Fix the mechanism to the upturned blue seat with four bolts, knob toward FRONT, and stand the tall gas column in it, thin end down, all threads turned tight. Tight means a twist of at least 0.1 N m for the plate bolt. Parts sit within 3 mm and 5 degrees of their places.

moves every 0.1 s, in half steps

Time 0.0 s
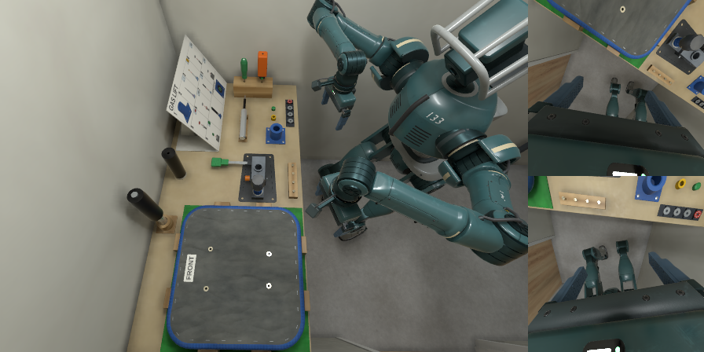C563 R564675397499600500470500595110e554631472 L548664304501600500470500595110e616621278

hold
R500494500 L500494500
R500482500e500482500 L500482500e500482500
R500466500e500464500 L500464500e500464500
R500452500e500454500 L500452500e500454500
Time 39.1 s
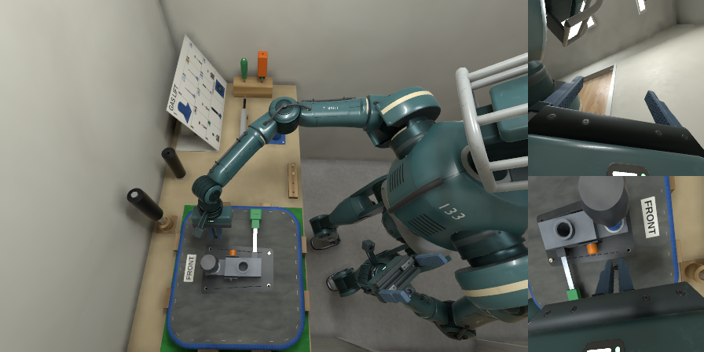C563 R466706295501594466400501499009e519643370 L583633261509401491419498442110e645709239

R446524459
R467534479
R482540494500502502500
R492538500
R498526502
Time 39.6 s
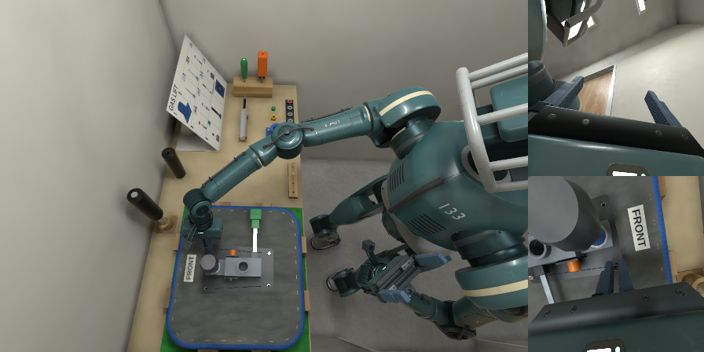C563 R460714290500594466400500501009e521648352 L583633261509401491419498442110e645709239

hold
R498502502
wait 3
R500500500
hold
hold
R502508500
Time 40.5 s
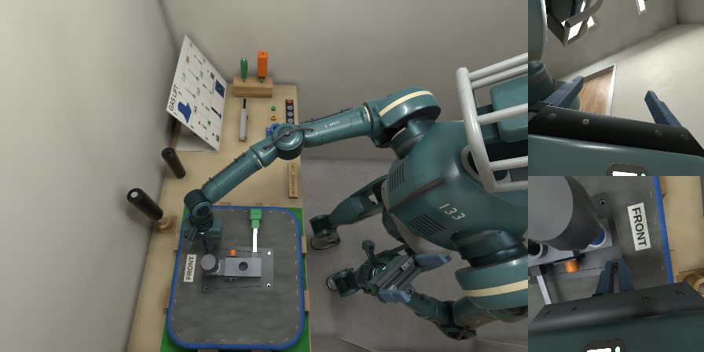C563 R460715291500594466400500501009e521649352 L583633261509401491419498442110e645709239

R504516501
R504520501
R502520502
R502518500
R500516500
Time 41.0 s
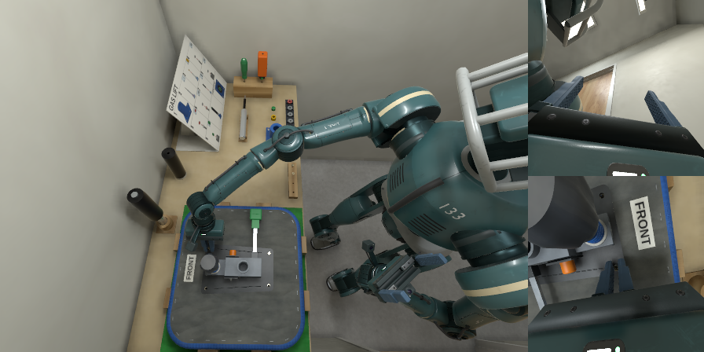C563 R461720291500594466400500501009e521651352 L583633261509401491419498442110e645709239

R500510500
hold
hold
hold
R500500500500500500510
hold
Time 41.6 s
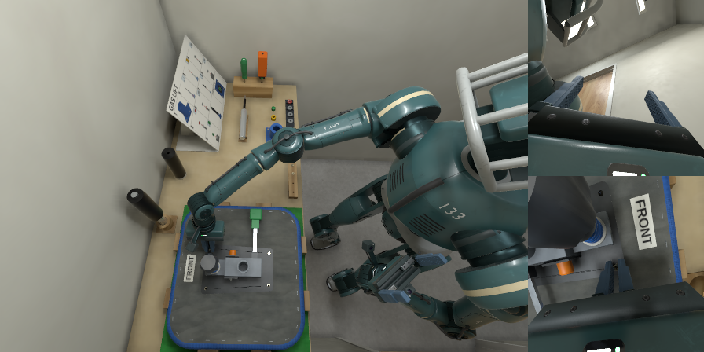C563 R461721291500594466400500501013e522652351 L583633261509401491419498442110e645709239

hold
hold
R500490500
R500472500
R505448505
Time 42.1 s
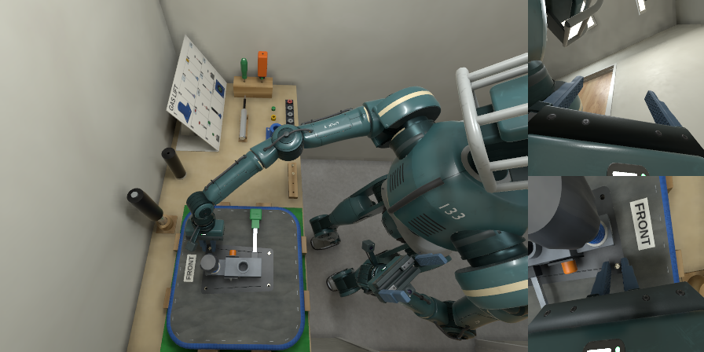C563 R461717291500594466400500501019e521651352 L583633261509401491419498442110e645709239

R515428513500498500500e485454561
R535432529500496500500e484452587
R558460549500494500500e494466612
R575486563500494498500e507480623
R586494573500492498500e517484623
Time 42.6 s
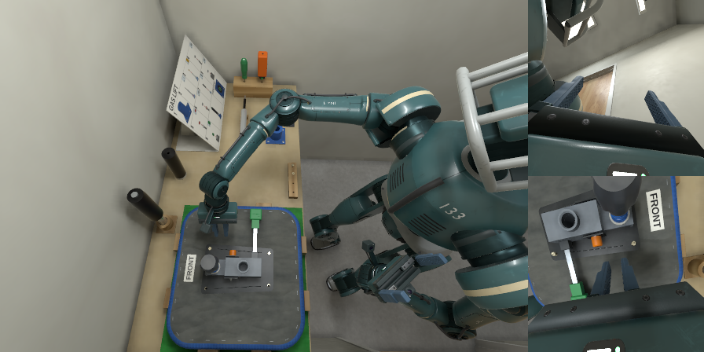C563 R474706302501594466400500497019e519642376 L583633261509401491419498442110e645709239

R593494580500492498500e527484621
R596494583500490500500e536488615
R598494583500490500500e545490609
R598496583500490498500e551488601
R596496583500492498500
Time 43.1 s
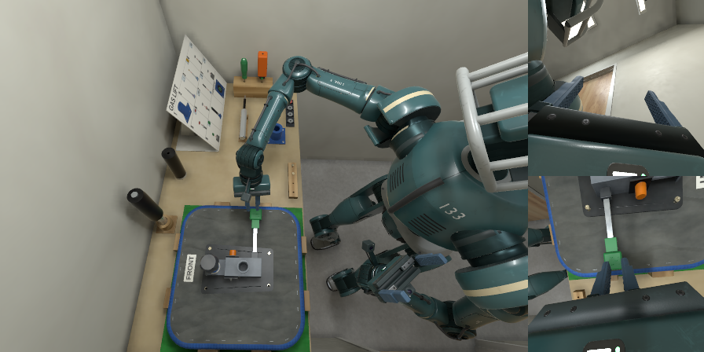C563 R499704323503594466401499489019e529638406 L583633261509401491419498442110e645709239

R596496583500492498500
R597498585502490500504
R591508588502490500500
R585518590502490500500
R578536591500490498500
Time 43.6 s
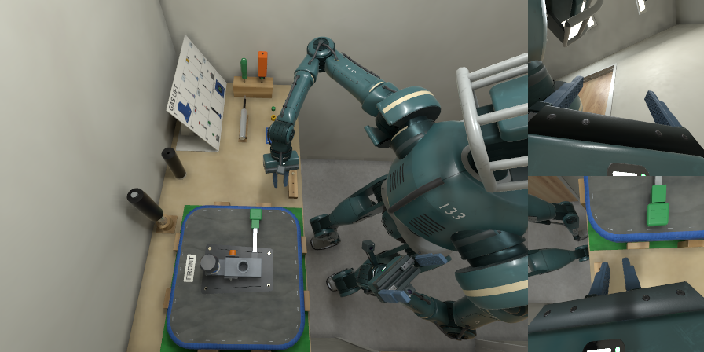C563 R522706346506594466402499482023e550638429 L583633261509401491419498442110e645709239

R570550593500492498500
R560562593502494500500
R550568587502494500500
R536568570502494500500
R526564552500496500500
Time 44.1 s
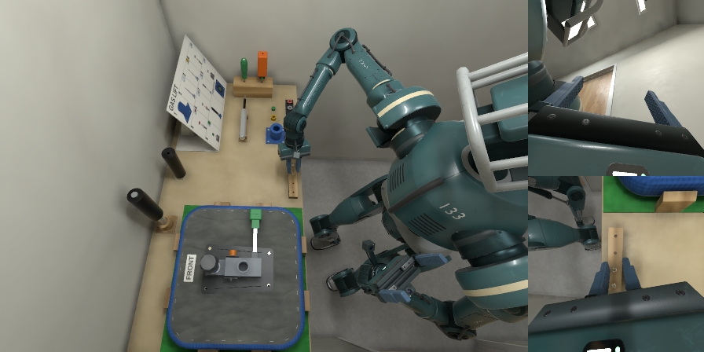C563 R536722367508594467403500476023e571637440 L583633261509401491419498442110e645709239

R515556530
R507546515
R501526504
hold
R500500500
hold
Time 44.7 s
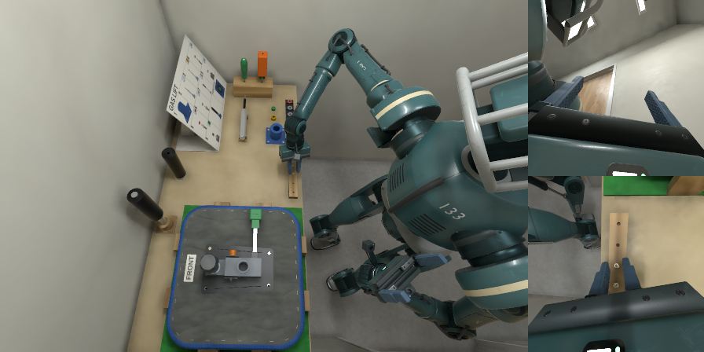C563 R537730370509594466403500476023e571638440 L583633261509401491419498442110e645709239

R500500500
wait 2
R500512500
R500522500
R500526500
R500524502
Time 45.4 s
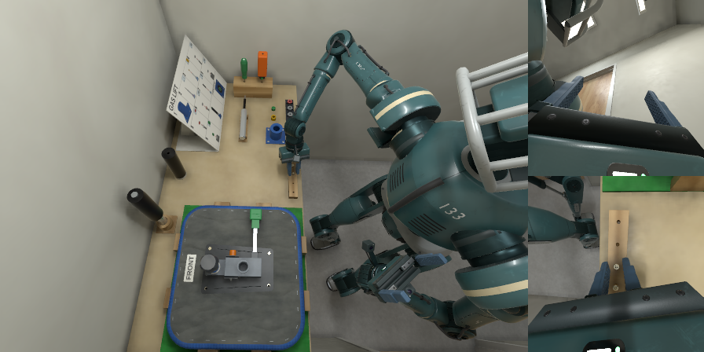C563 R537734370509594466403500475023e569639439 L583633261509401491419498442110e645709239

R502516500
hold
hold
R498500500502500502476
hold
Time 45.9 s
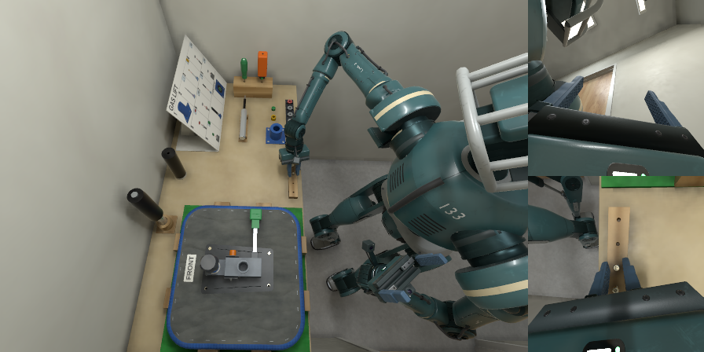C563 R537736370508594467403500475020e568639439 L583633261509401491419498442110e645709239

R500500500500500500500
hold
hold
hold
R500482500
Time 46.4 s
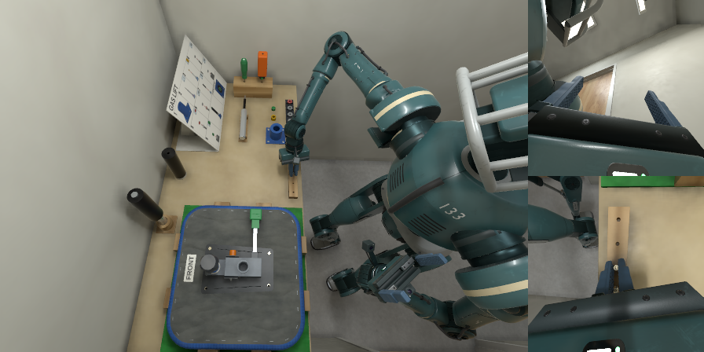C563 R537736370508594467403500475009e568639439 L583633261509401491419498442110e645709239

R499462494
R494450473500510500500
R488446445500520498500
R482440420500530498500
R479436404500536498500
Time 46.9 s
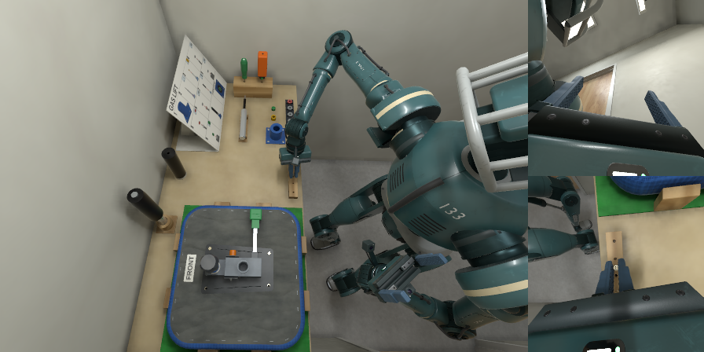C563 R535723360504594466401500488009e566639438 L583633261509401491419498442110e645709239

R479438394500538500500e422504464
R478444390500540498500
R473456389500546498500
R473470385500552498500
R472484383500556500500
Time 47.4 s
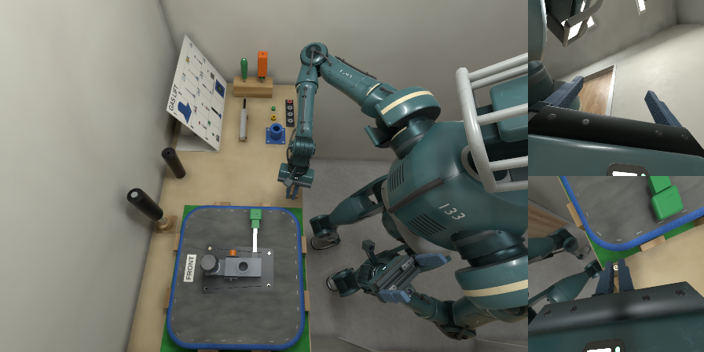C563 R528710332491594468404500527009e542640423 L583633261509401491419498442110e645710239

R472494381500558498500
R471500379500558498500
R470500382500556498500
R472500381500556500500e448518356
R472502381500556500500e463516352
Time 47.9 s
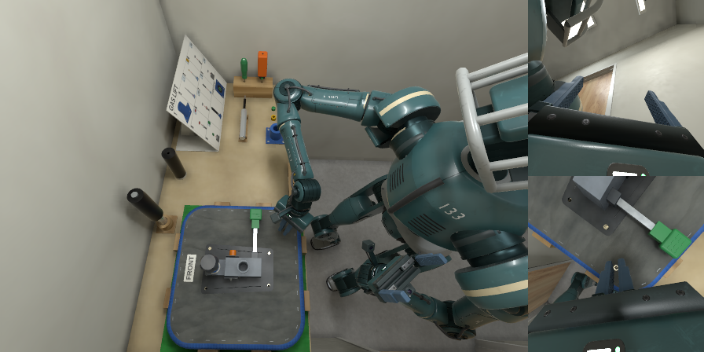C563 R520710300476594476429500571009e522646388 L583633261509401491419498442110e645709239

R472502381500556500500e480518353
R472502383500556500500e495516356
R473502387500556500500e508512361
R475506395500552500500e520512369
R478514421498540500500
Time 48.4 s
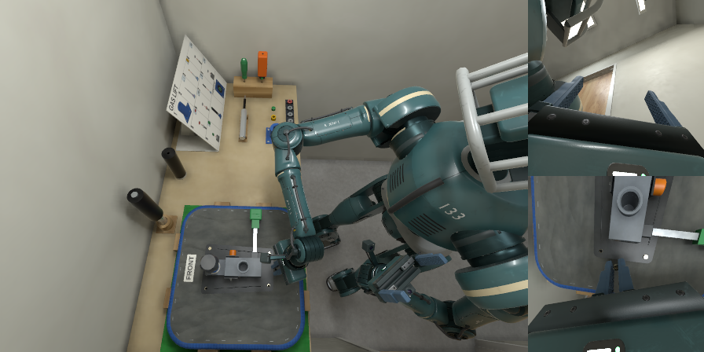C563 R513710270467594491472499596009e521650350 L583633261509401491419498442110e645709239

R481522449498526500500
R480528476
R484530491
R490522500500500500500
hold
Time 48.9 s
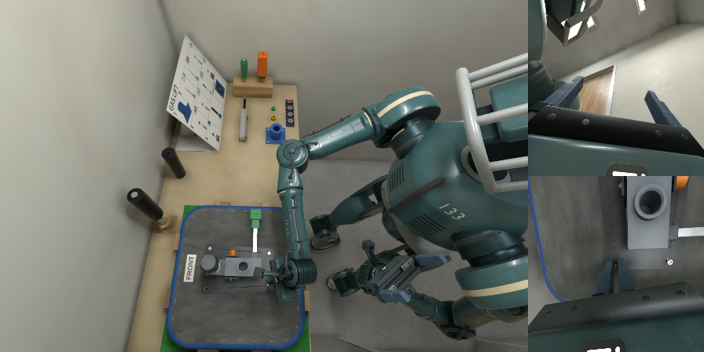C563 R509716263466594495484500599009e525654342 L583633261509401491419498442110e645710239

hold
hold
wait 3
R497502497
R493506495
R495512497
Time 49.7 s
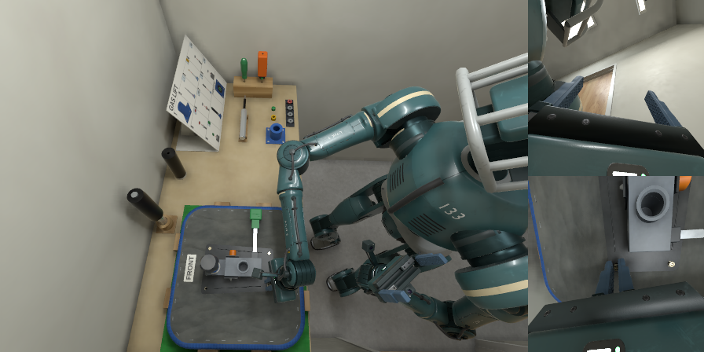C563 R508717263466594495484500599009e525654341 L583633261509401491419498442110e645710239

R498516500
R500518500
R500516500
R500510500
R500504500
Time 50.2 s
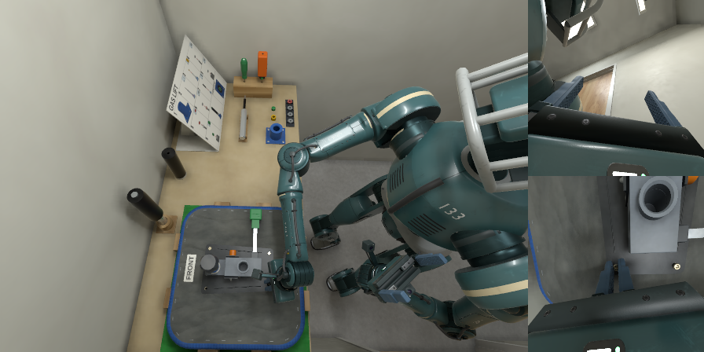C563 R508721263466594495484500599009e525656341 L583633261509401491419498442110e645710239

hold
hold
R500500500500500500510
hold
hold
hold
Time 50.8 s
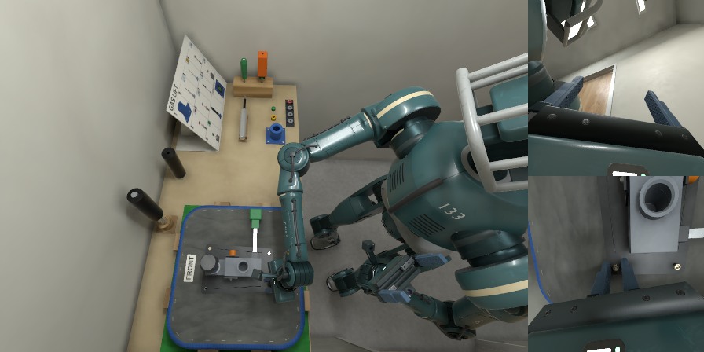C563 R508721263466594495484500599019e525656341 L583633261509401491419498442110e645710239

R500496500
R502480500
R505460503500498500500
R515446521500490500500e482468531
R527444547500478500500e475466561
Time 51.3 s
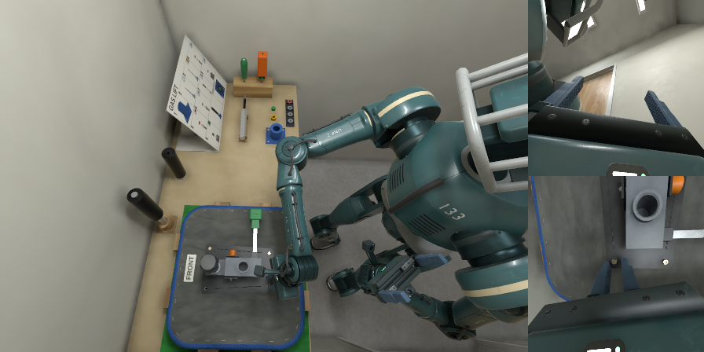C563 R510712266466594493479500598019e524653343 L583633261509401491419498442110e645709239

R530462581500462500500e471474603
R532486608500448500500e477484630
R531500622500442500500e490488648
R531502624500442500500e505486651
R532500624500442500500e521484651
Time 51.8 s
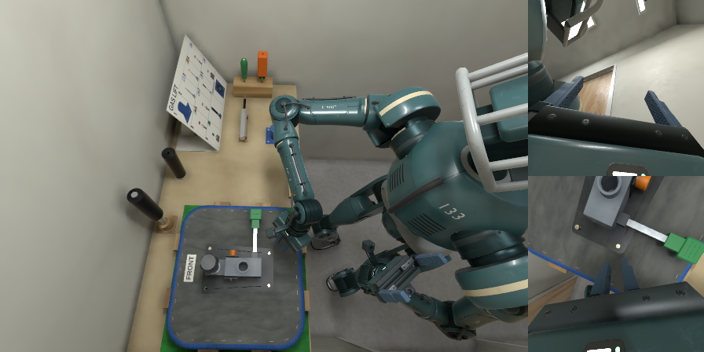C563 R518709294473594478437500578019e520647376 L583633261509401491419498442110e645709239

R533502624500442500500e538482651
R534502626500442500500e554474652
R534502626500442500500
R532502624500442500500
R530506625500442500504
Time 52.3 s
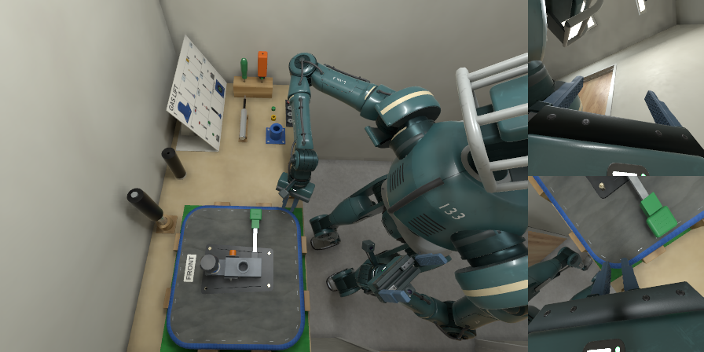C563 R527709327488594468407500536019e536642415 L583633261509401491419498442110e645709239

R529512623500446502500
R527520623500452502500
R525528623500458502500
R521536624500462502500
R521540622500464502500
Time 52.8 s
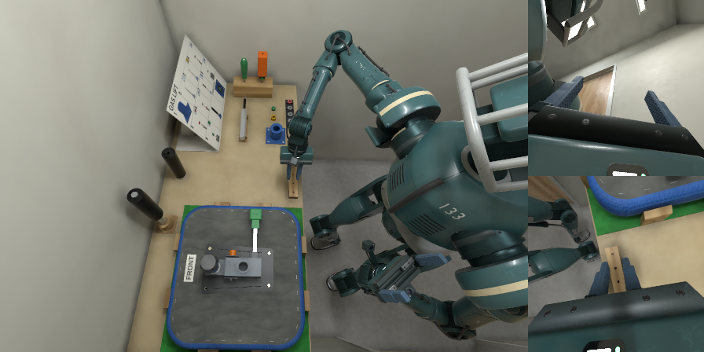C563 R534716359501594465400500497023e566638438 L583633261509401491419498442110e645709239

R520542618502464502500
R517544603502468502500
R511548579502474500500
R506548548500486500500
R503544522
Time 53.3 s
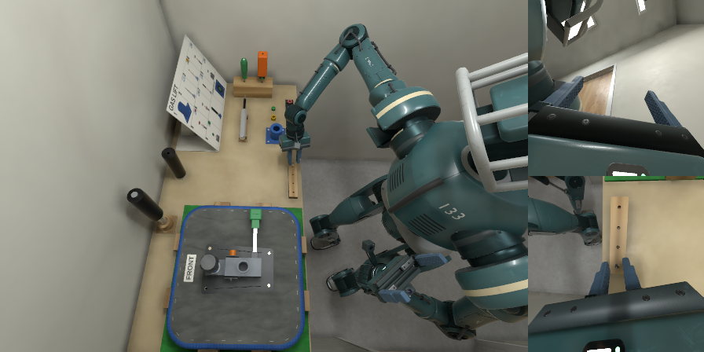C563 R537728380509594466403500476023e579635442 L583633261509401491419498442110e645709239

R502526508
R500510502
hold
hold
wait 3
R500510500
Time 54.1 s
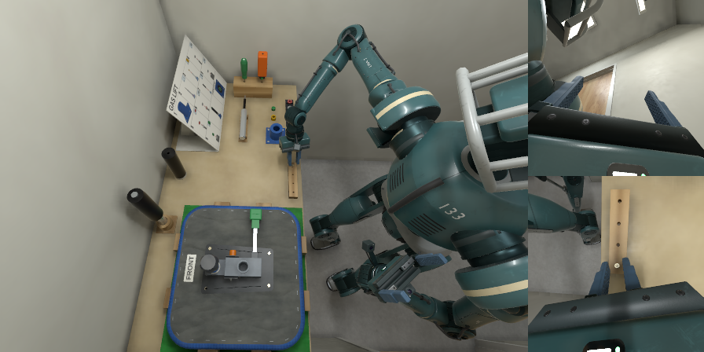C563 R537730380508594466403500476023e578636442 L583633261509401491419498442110e645709239

R500522500
R500528500
R500524500
R500514500
hold
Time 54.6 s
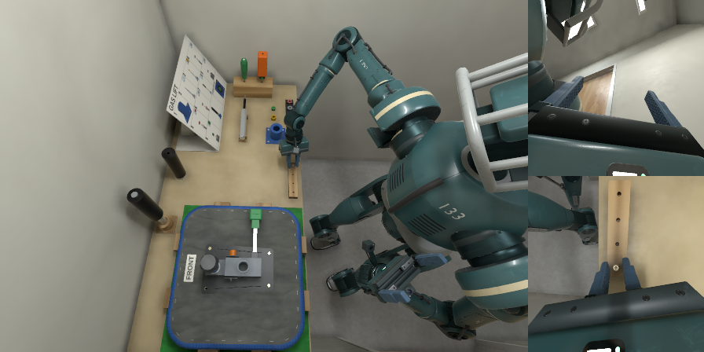C563 R537736380508594466403500476023e574637441 L583633261509401491419498442110e645709239

hold
R500500500500500500476
hold
hold
hold
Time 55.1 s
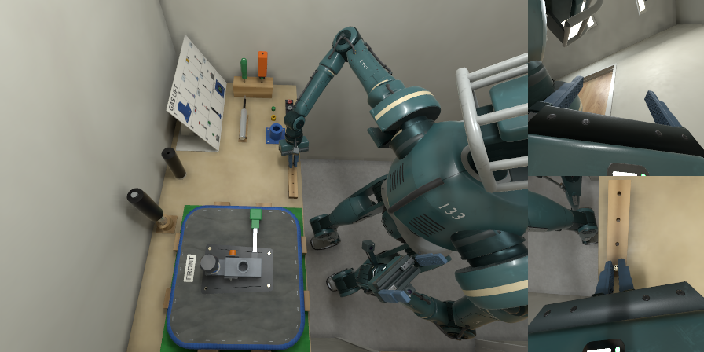C563 R537736380508594466403500476010e574637441 L583633261509401491419498442110e645709239

hold
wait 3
R500480500
R497460495500502500500
R483444477500514500500
R466436456500530500500
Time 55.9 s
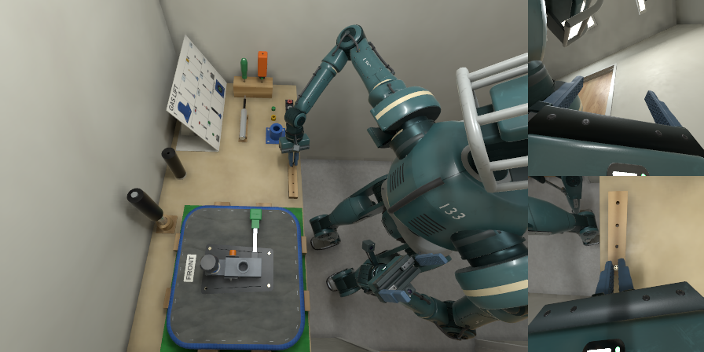C563 R536729378507594466402500480009e577636442 L583633261509401491419498442110e645709239

R450424439500542498500
R443418427500550498500
R441418419500554498500
R444424412500558498500
R448438405500564498500e412504464
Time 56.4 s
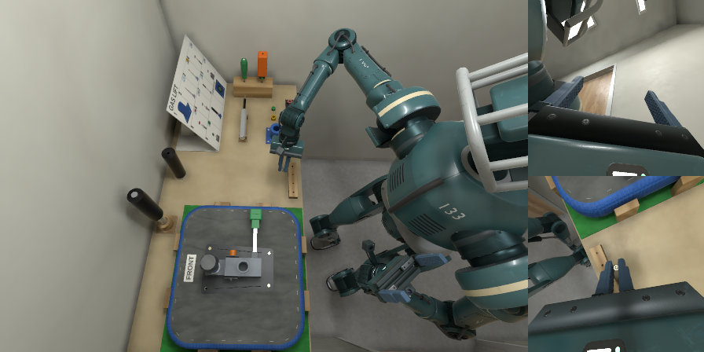C563 R522708359492594467403500524009e567637439 L583633261509401491419498442110e645709239

R454452402500570498500e397498449
R459468398500574498500e388496430
R465480399500576498500e389510414
R470488392500578498500e386518394
R471492386500582498500e386512365
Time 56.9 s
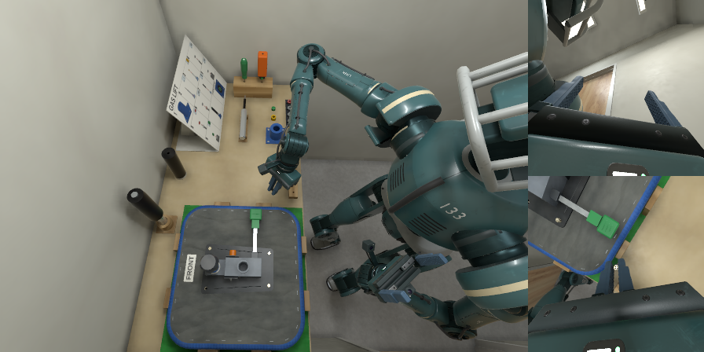C563 R511700333474594479438500578009e538639418 L583633261509401491419498442110e645709239

R472492381500584500500e398510344 Le498506500
R471490379500586500500e419508336
R473490379500584498500
R476494382500582498500e463498332
R480492398500572500500e484494352
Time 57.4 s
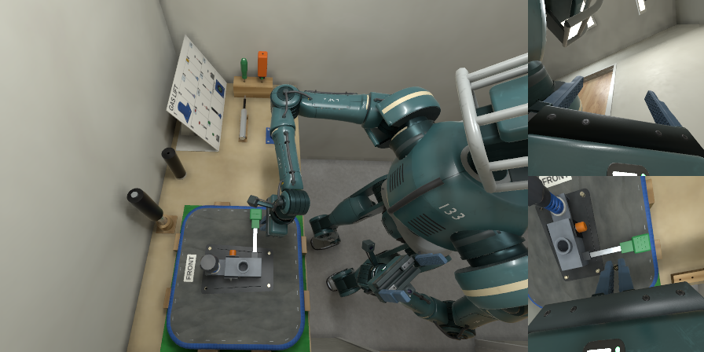C563 R504698302467594504509499600009e519640376 L583633261509401491419498442110e645710239

R485494423500554500500e497496392 Le500496500
R492498455498532500500
hold
R499498496
hold
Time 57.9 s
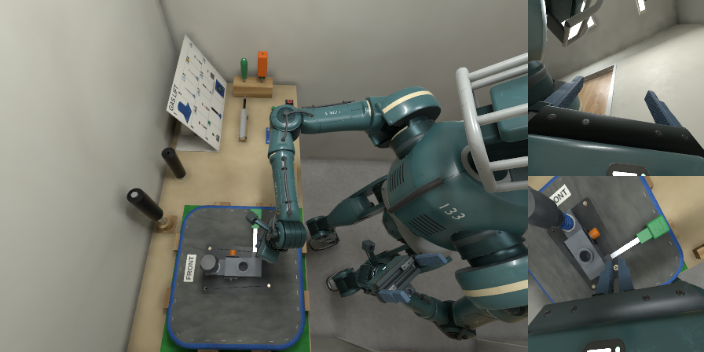C563 R502697291468594512535500594009e519640360 L583633261509401491419498442110e645709239

R500500500500500500500
R500500500 B502500504
B507500517
B513501535
B519502551
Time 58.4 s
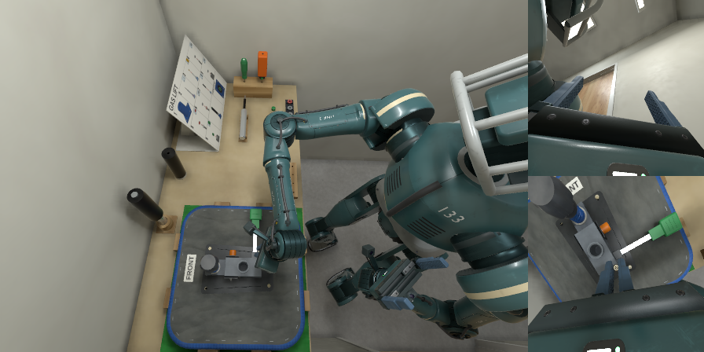C563 R500697281467594510529500596009e514640354 L584633257509401492423498436110e646709240

B524503562
B526503566
B525502564
B521502556
B516502543
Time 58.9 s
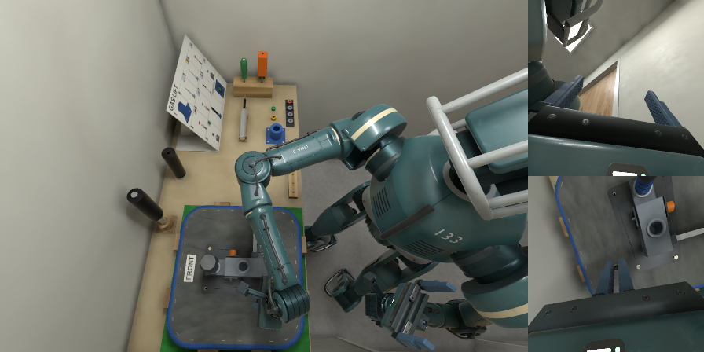C563 R500697249466594503507500600009e497640323 L586633244511401494439498421110e651709241

B509501525
hold
hold
hold
hold
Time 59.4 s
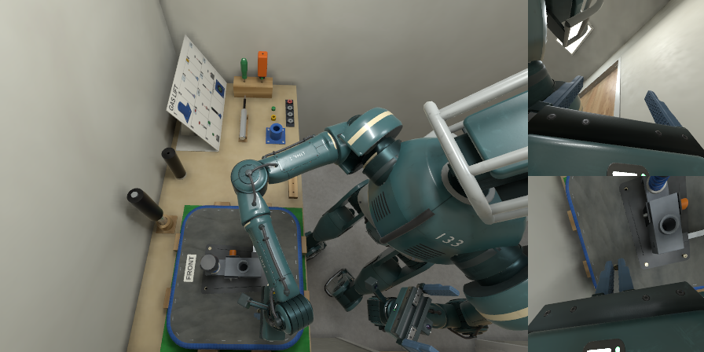C563 R501697245466594501504500600009e495640317 L587633242511401495441498419110e653709241

hold
hold
R481502506500516500500
R458504514500536500500
R431506523500558500500
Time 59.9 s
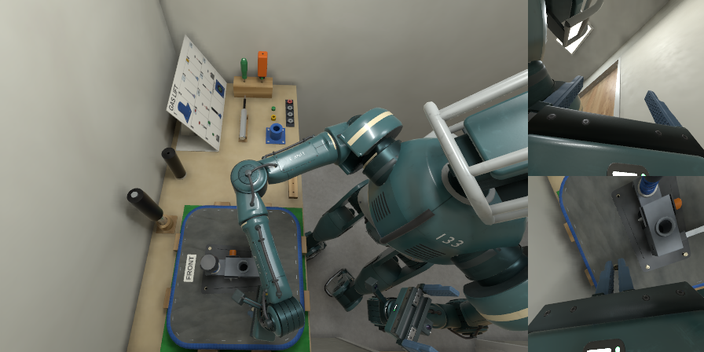C563 R495697247466594507521500598009e495640317 L587633242511401494441498419110e653709241

R413508530500574500500
R402508533502584500500
R400508534500586500500e503502486
R404510533500586500500e508502481
R411512529500584500500e515506469
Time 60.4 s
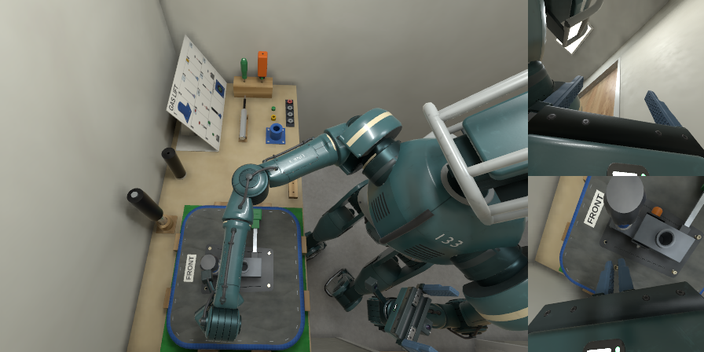C563 R470699256481594528583500556009e496642315 L587633242511401494441498419110e652710241

R431520525500568500500e515510465
R454526520500548500500
R471530513500524502500
R479532510500508502500
R487536509
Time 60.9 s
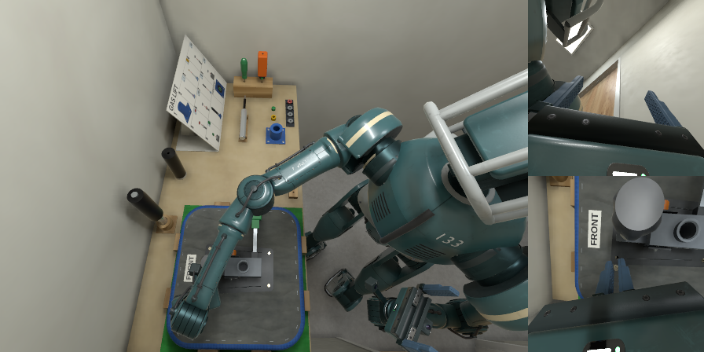C563 R460707260490594533596500528009e499646309 L587633242511401494441498419110e653709241

R491536509500500500500
R495536510
R497532508
R498518504
hold
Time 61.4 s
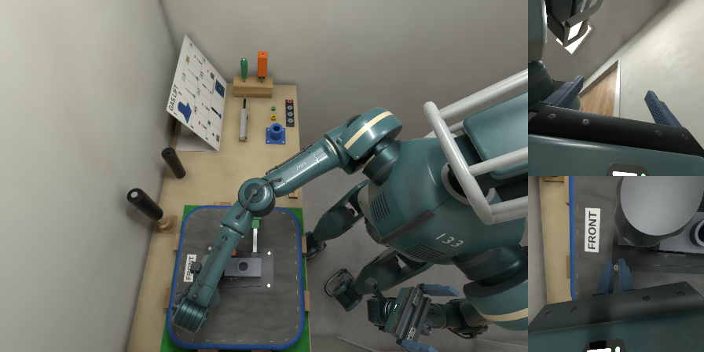C563 R459714262490594533596500528009e500650310 L587633242511401494441498419110e653709241

hold
R502500500
hold
hold
hold
R502508500
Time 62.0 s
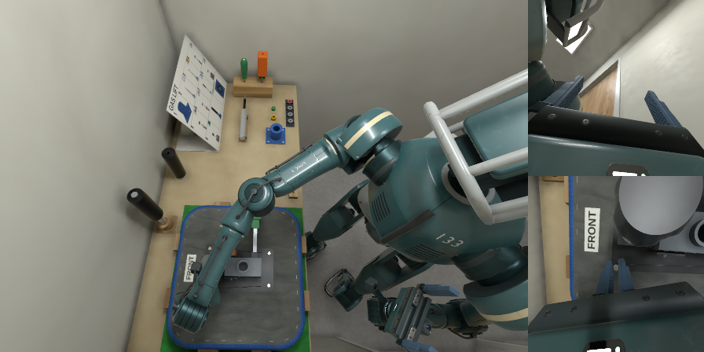C563 R459714262490594533596500528009e500650310 L587633242511401494441498419110e653709241

R504518502
R502522502
R500520502
R500520500
R502518500
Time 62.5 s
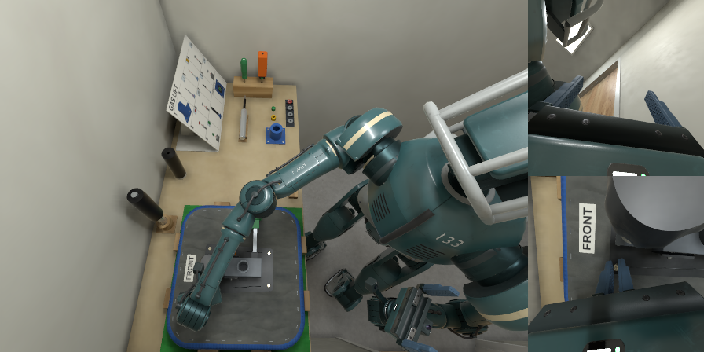C563 R460719262490594533596500528009e500652309 L587633242511401494441498419110e653709241

R500510500
hold
R500500500
hold
hold
hold
R500500500500500500510
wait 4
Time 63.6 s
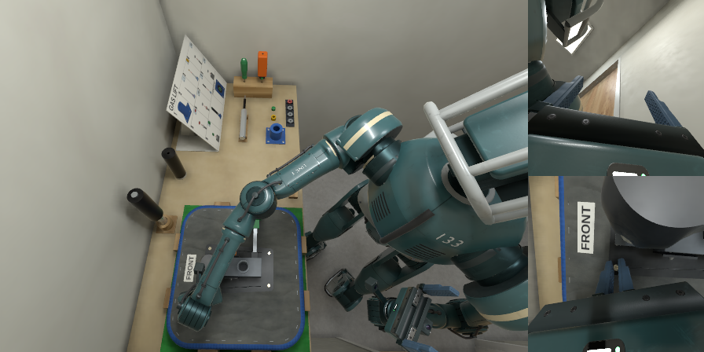C563 R460720262490594533596500528009e501653309 L587633242511401494441498419110e653709241

hold
hold
hold
R500490500
R500470498
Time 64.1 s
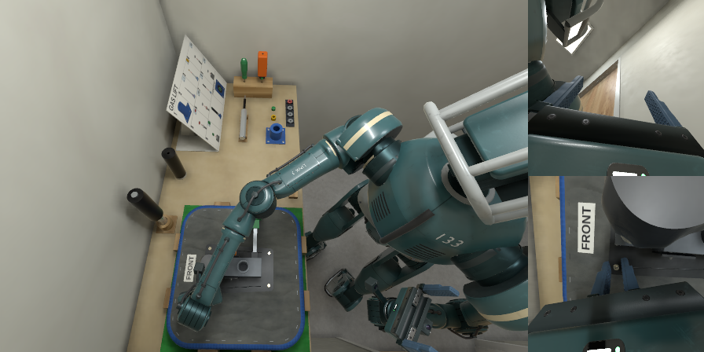C563 R460719262490594533596500528019e500653309 L587633242511401494441498419110e653709241

R501442494
R505416486
R521406486498496498540e484450517
R549410495492490495540e471456549
R572422507488484495540e465468571
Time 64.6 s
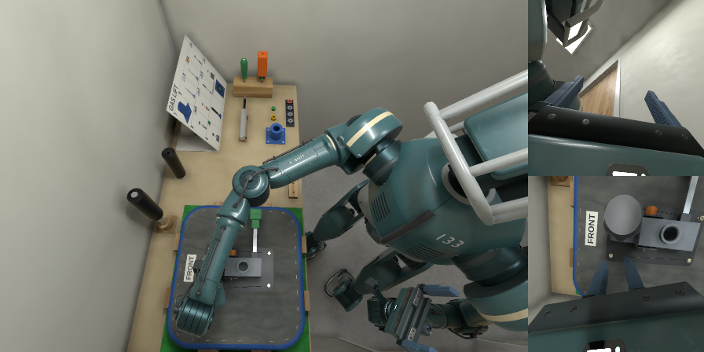C563 R466698260490595529594500533034e496643314 L587633242511401494441498419110e653709241

R591434517484478494537e468482583
R599446532483476492500e471490586
R592454565485484492500e475484606 Le500500500
R577462600489496493500e481478627
R549474631492508495500e492480642 Le502494500
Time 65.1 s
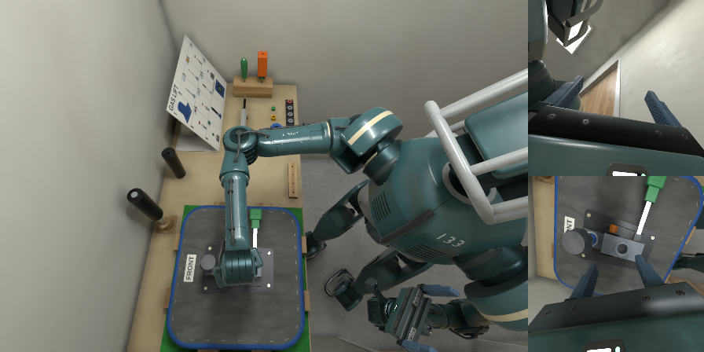C563 R488685276491599515589501545066e489638340 L587633242511401495441498419110e653709241

R529488650496514496500e507496655
R519494659498518496500e525500659 Le498510500
R514490660498518496500
R514492660498518498500
R515490658498518498500
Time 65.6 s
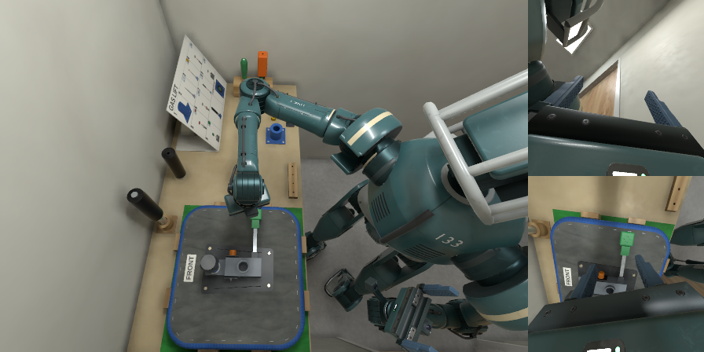C563 R492682317495599512595501531066e497636382 L587633242511401495441498419110e652710241

R515494658498518498500
R515494658498518498500
R515494658498518498500
R513496658498518500500
R511500654500516500500
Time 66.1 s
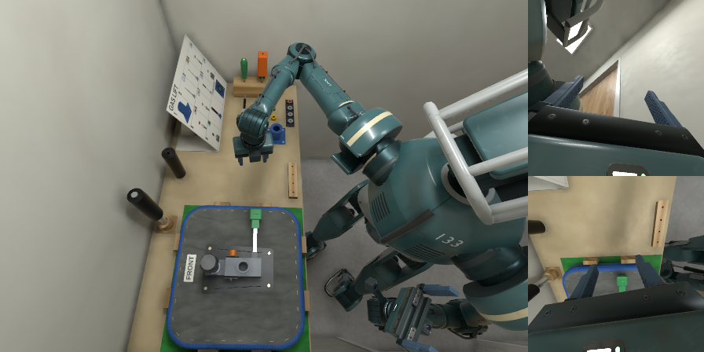C563 R496681358498599510599501515066e531633416 L587633242511401495441498419110e653709241

R511502652504512500500e644490552
R512504648506508501500e629496533
R512506646506506501500e619494520
R510506646506506501500e600492508
R510508646506508501500e586498502
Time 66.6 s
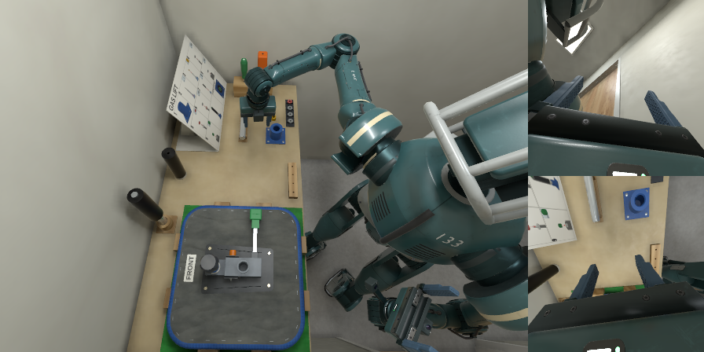C563 R499682397499599514600500508066e564631424 L587633242511401495441498419110e653709241

R510510646508508501500
R510510644508506501500
R512510644506506501500
R510510646506506501500e526502497
R510512646508506501500e510508499
